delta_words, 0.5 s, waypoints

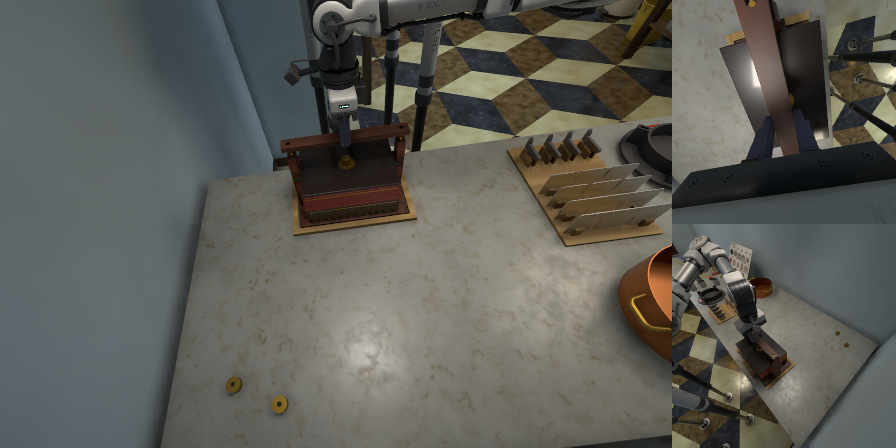R -21 421 510, 0 100 0, -10 0 99, 27. Base. Camera 623, -8 83 56, 100 9 0

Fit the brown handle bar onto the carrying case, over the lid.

R down 16 away 1 close 27 B500500500
